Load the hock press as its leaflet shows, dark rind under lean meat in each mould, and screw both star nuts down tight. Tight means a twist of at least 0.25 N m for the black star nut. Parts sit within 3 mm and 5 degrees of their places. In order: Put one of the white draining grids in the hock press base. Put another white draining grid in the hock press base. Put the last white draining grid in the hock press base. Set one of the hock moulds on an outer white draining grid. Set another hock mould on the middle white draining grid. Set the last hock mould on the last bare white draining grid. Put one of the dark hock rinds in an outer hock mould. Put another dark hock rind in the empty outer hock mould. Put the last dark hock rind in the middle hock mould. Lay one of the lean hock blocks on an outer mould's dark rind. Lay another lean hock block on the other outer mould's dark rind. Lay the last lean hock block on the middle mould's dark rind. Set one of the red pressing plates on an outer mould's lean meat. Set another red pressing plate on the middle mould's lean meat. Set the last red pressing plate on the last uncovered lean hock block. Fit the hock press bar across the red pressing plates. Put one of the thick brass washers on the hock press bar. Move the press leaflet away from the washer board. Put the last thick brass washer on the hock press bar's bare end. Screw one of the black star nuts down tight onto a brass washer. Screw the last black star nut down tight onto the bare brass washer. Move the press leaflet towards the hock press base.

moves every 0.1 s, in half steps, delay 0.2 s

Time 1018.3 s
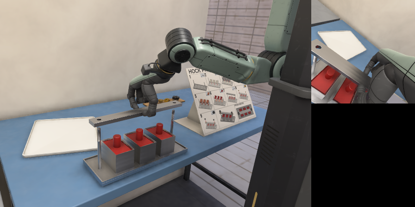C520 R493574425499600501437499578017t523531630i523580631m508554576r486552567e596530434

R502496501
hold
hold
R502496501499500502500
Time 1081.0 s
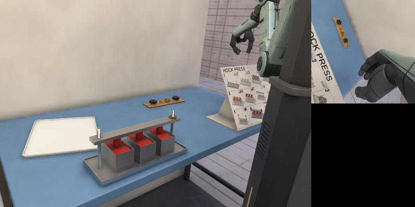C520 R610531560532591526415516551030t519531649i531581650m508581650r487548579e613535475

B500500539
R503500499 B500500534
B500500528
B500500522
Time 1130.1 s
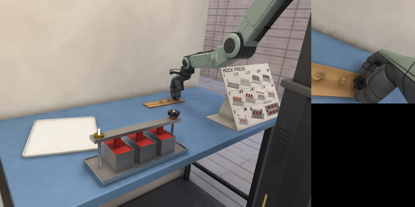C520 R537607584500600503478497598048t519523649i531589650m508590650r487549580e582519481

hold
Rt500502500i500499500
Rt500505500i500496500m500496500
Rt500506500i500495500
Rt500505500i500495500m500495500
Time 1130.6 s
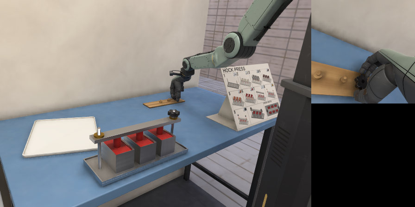C520 R537607584500600503478497598045t519525649i531588650m508589650r487549580e582519481

Rt500505500i500495500m500495500
Rt500504500i500495500
Rt500499500i500499500m500495500
Rt501507498i499497499m500498499r500500499
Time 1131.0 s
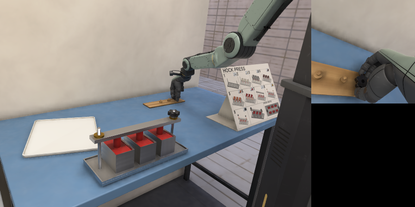C520 R537607584500600503478497598035t519529649i531583650m508583650r487549580e582519481

Rt502517496i499492498m500494498r500500497
Rt502527492i499488497m500491496r500500496
Rm500489496
Ri498486497m500488496r500500497
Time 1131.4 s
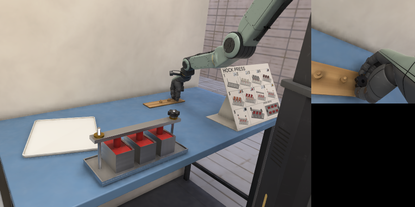C520 R537607584500600503478497598032t520531648i531582650m508582650r487549577e582519481

Rr500500497
R500496500r500500497
R500492500i498487496r500501497
R500486500r500501497
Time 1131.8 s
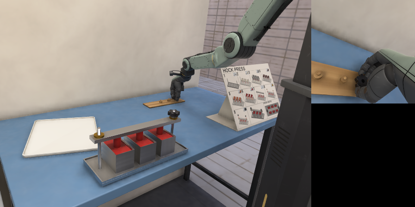C520 R537607584500600503478497598031t519532648i531582650m508582649r487549573e582519481

R500478500
R500480500r500501497
hold
hold
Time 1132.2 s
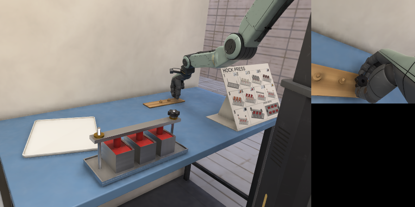C520 R537603584500600503478497598031t519532648i531582650m508582649r487550570e582521479

R496488491500496500500t503524493r500501499
R490476475500492500500
R481472451500488500500
R474474432500486500500
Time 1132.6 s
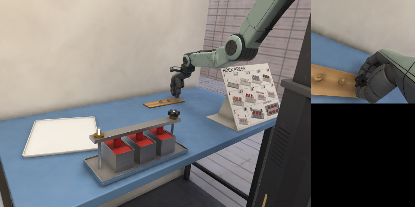C520 R536601581500600503475497597031t519532648i531582650m508582649r487551568e583523476

R468478416500482500500
R463480408500478500500
R462482403499476502500
R460482402497476501500
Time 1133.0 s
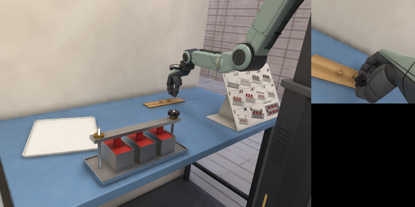C520 R529595564500600504463496593031t520532648i531582650m508582649r487551568e587529461

R461482400497476501500
R461482400497476501500
R461484400497476501500
R460482402499476502500
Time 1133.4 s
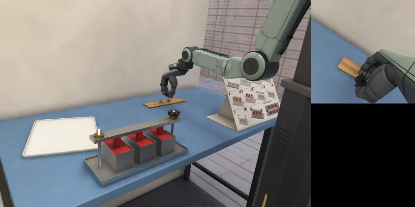C520 R521591542499600504446496584031t520532648i531582650m508582649r487551568e592533447

R460482402497476501500
R460482402497476501500
R459482399497476501500
R459482399497476501500
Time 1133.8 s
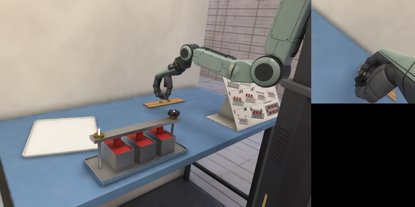C520 R512587520498600504432496573031t520532648i531582650m508582649r487551568e597535438

R461482400497476501500
R460482402497476501500
R460482402499476502500
R460484402499476502500
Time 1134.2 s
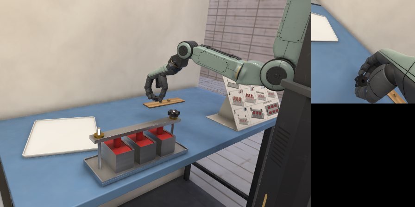C520 R503582498497600503420496560031t520532648i531582650m508582649r487551568e602535432

R461484400497476501500
R458482401497476501500
R458482401497476501500
R460480402497476501500
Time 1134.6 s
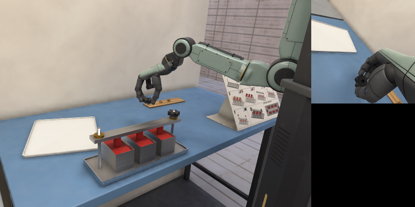C520 R495578476497600503411496545031t520532648i531582650m508582649r487551568e604535431

R460480402497476501500
R458482401497476501500
R459482399497476501500
R459480399497476501500
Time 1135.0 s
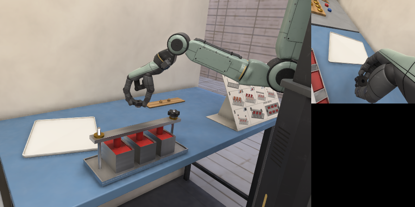C520 R486574454496600502404496528031t520532648i531582650m508582649r487551568e601535431

R458480401498476499500
R458482401498476499500
R460482402497476501500
R460482402497476501500
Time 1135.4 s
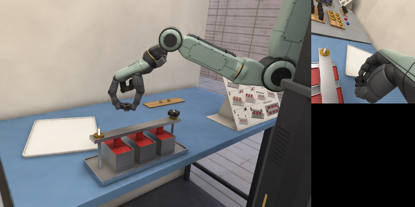C520 R477570432497600501401497510031t520532648i531582650m508582649r487551568e593535431

R461484405497476501500
R464486411497478501500
R469494424497482501500
R474502439497486501500
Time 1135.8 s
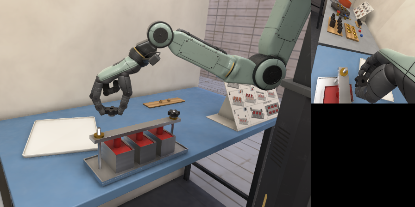C520 R469567411497600500400497492031t520532648i531582650m508582649r487551568e583533428

R486514463499492502500
R493522484499496502500
R499518494
R500504500
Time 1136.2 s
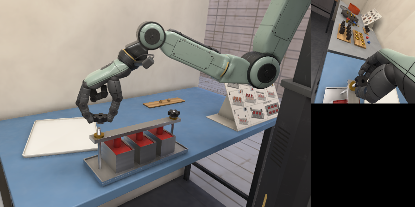C520 R465569402497600499401496485031t520532648i531582650m508582649r487551568e579532426

hold
hold
R496502502500498500500
R492506502
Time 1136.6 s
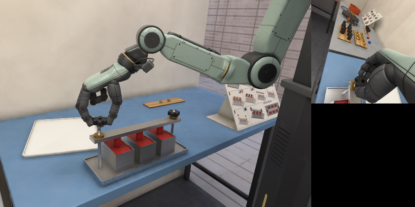C520 R465570402496600499401496485031t520532648i531582650m508582649r487551568e579532426

R494508501498498499500
R497506501
R500506500
R501506498
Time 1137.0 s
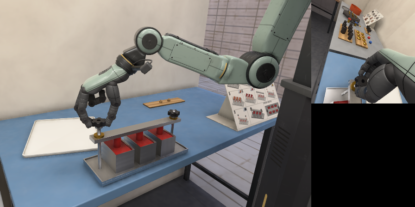C520 R464571402497600498401497484031t520532648i531582650m508582649r487551568e578532426

hold
hold
hold
R501510503
R501518503
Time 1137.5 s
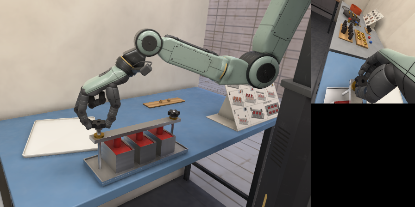C520 R464572402497600498401496484031t520532648i531582650m508582649r487551568e579532426

R502520501
R502516501
R502510501
R500502500502502501500
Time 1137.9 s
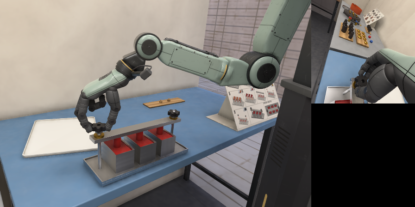C520 R464576402497600498401497484031t520532648i531582650m508582649r487551568e579532427

R500502500501522498500
R499502502501546498500
R499502502502556497500
R500502500502558497500
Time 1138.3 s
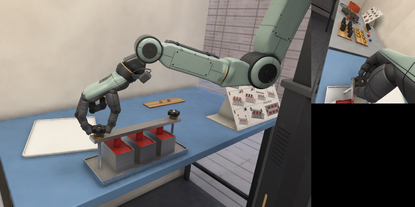C520 R464576402497600499400497495031t520532648i531582650m508582649r487551568e579532425

R499502502501560498500
R499502502500560500500
R500500500500542500500
R500500500501516498500
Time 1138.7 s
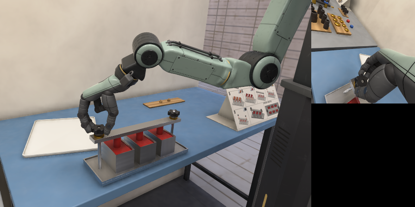C520 R464577402498600500408498540031t520531648i531581650m508581649r487551568e575531420

hold
hold
Rt501515497i499493499m499493498
Rt500503500i500499500m500499500
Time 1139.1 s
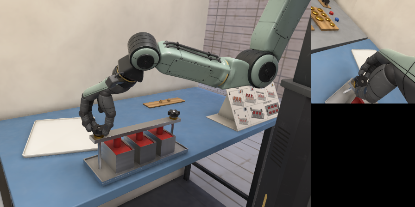C520 R464576402498600501414498551031t520531648i531581650m508581649r487551568e574530419

Rt500499500i500501500m500501500
hold
Ri500501500m500501500
Rt500500499i500501500m500501500
Rt500497500i500503500m500504500
Rt500497500i500503500m500503500
Ri500502500
Rr500498504
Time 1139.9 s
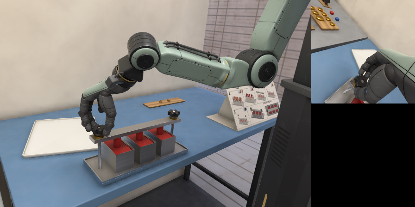C520 R464577402499600501414498551038t520528648i531585650m508585649r487551568e574530419

R497498501r500497507
R492494505r500497508
R485492502r500499507
R473496490t499500500
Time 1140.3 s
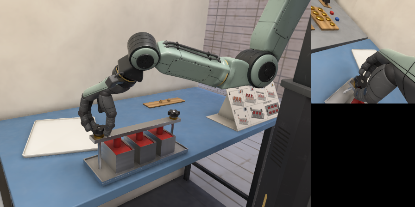C520 R464576403499600501414498551041t520526649i531586650m508586650r487549573e573530419

R461498487500498500500
R453498496500496500500t502506499
R454498514t502510499
R465498533499496502500t500512499
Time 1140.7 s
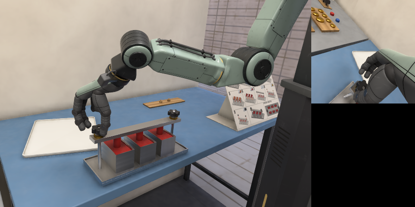C520 R458576401499600501413499550050t519517649i531586650m508586650r487548578e566527417

R483500546t497511499
R505500548502496501500t495508499
R527500540502496501500t494504499
R540502523500496500500t495499500
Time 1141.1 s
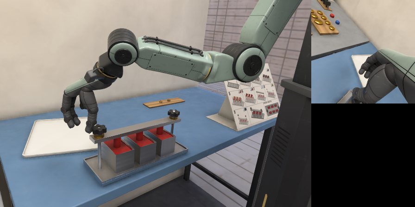C520 R451575407499600500412499548037t523530648i531586650m508586650r487548578e564527420

R546504503500496500500t496495501
R541502483500496500500t499494501
R531504470501496498500t501492501r500500501
R515504457501496498500t504491501
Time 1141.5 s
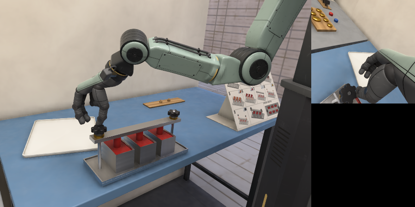C520 R460575411498600501411498546033t516534647i531586650m508586650r487548578e573530422

R496502453500496500500t506492501
R477500457t507496501
R461500471500496500500t508500501
R453498492t507504500
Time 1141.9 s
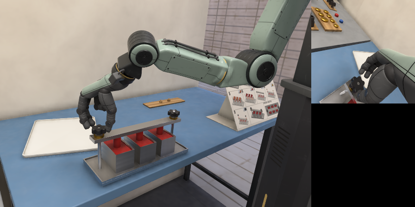C520 R462576403499600501410498543046t515521648i531586650m508586650r487548579e572530420

R455498512499498502500t505507500
R465498530499496502500t501509500
R479498541t497510499
R501500548500496500500t495508499
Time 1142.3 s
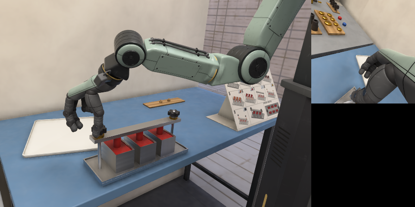C520 R453576402499600501409498541048t526520649i531586650m508586650r487548579e565527419

R521502542t493504499
R538502526500496500500t492500500
R547502508t493496500
R545504488500496500500t495493501
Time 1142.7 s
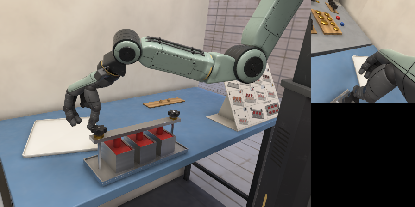C520 R454576410499600500408499539034t523533648i531586650m508586650r487548579e569529422

R535506470501496498500t497491501
R517506458501496498500t500490501
R505502458t503491501
R499500476t506495501
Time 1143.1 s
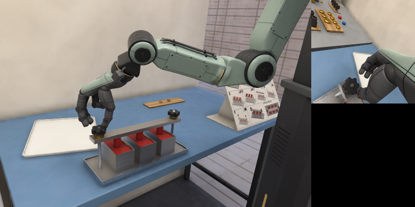C520 R462576407499600501407499536039t513529648i531586650m508586650r487548579e575531422

R496500491t507498501
Rt507501501
Rt507503500
Rt506505500
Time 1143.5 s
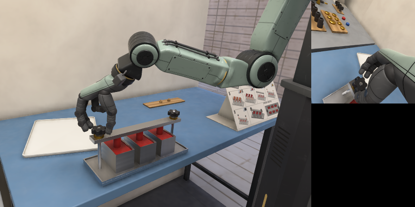C520 R462576403499600501406499535047t516520649i531586650m508586650r487548579e575531421

R493500493t505507500
R478498482500498500500t504508500
R463498479500496500500t503509499
R453498489501496503500t502511499
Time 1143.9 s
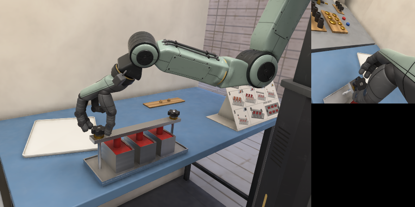C520 R462576402499600501406499535048t520519649i531586650m508586650r487548579e573530421

R451498507t500512498
R461498528500496500500t498511498
R480498544500496500500
R502500549500496500500t494503500
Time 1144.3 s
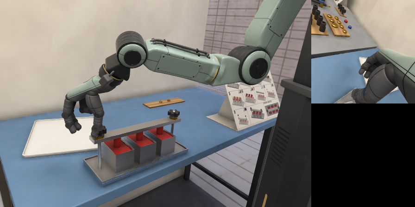C520 R453576400499600501405499532041t525526649i531586650m508586650r487548579e565527419

R519500541t496498501
R536502525500496500500t496493501
R544504509t497491501
R542502489500496500500t499491501
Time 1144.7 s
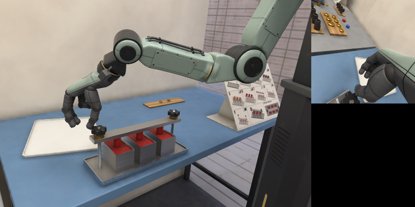C520 R454576410499600500405499530034t520534648i531586650m508586650r487548579e570529423

R534504472500496500500t500489501
R519504458t502490502
R502502452500498500500t504492501
R481502455500496500500t505496501
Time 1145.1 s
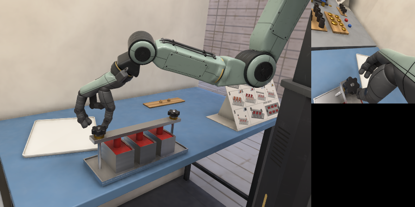C520 R462576407498600500404498527041t515526648i531586650m508586650r487548579e576531423

R465500466500496500500t507500500
R454498483t507505500
R451496503499498502500t506508500
R459496524499496502500t503512500
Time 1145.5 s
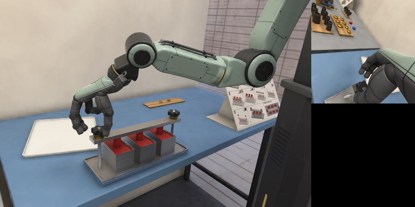C520 R458577399499600501403499524052t518515649i531586650m508586650r487548579e570529420

R475498541t499514499
R494498551500496500500t495513499
R515500547t492507499
R534502533500496500500t490501500
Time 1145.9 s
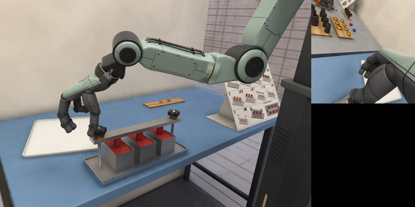C520 R451576404499600500403499522040t529527649i531586650m508586650r487548579e566528422

R545504514502496501500t490496500
R547506492502496501500t492491501
R540506473500496500500t495488501
R523506460499496497500t500486502
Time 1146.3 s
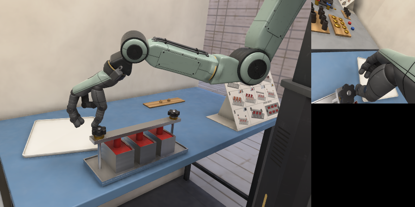C520 R458576410498600500402498520030t518538647i531586650m508586650r487548579e574531424

R504504453501496498500t504487502
R485502453500496500500t508490502
R485502467498490499500t511495501
R508502503498472499500t513501501
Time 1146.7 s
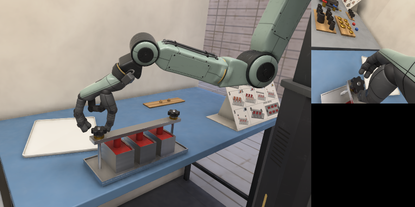C520 R461577402499600501401498517045t509522648i531586650m508586650r487548579e575531423

R526504530499462502500t511507500
R521502527499476502500t505508500
Rt499506500
Rt497504500
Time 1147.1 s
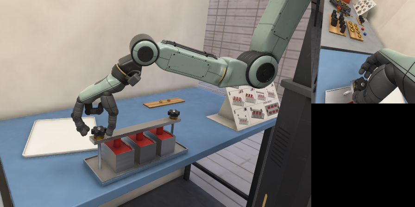C520 R464578403499600500400499496047t522520649i531586650m508586650r487548579e579532426

hold
hold
R500500500500522500500t499500500i500501500m500501500
R503500499500544500500t499497500i500503500m500503500
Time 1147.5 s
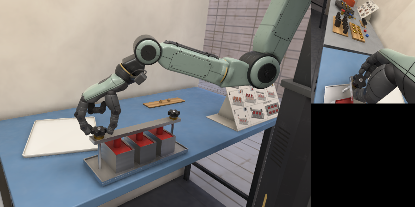C520 R464578404499600500400499495042t520525649i531586650m508586650r487548579e579532426

R504500498502552501500
R501500498502550501500
R498500499500530500500t500499500
R500500500500510500500
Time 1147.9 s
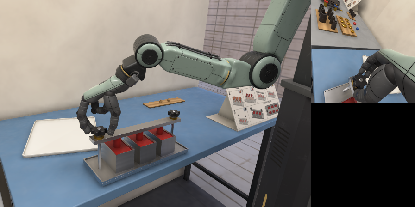C520 R465578404499600501404498527047t519523649i531589650m508589650r487548579e578532423

hold
hold
hold
hold
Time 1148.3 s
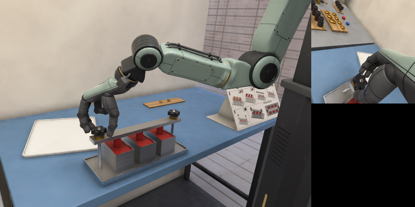C520 R464578404498600500406498535048t519522649i531589650m508589650r487548579e577531422

hold
R501500498
hold
hold
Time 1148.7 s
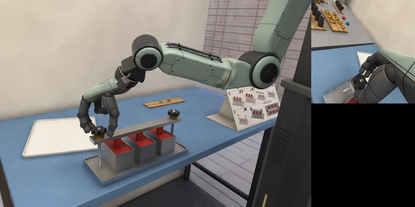C520 R464578403498600501406498535048t519522649i531589650m508589650r487548579e577531422

hold
Rt500504500i500496500m500497500
Rt500506500i500495500m500495500
Ri500495500
Rt500505500i500495500m500495500
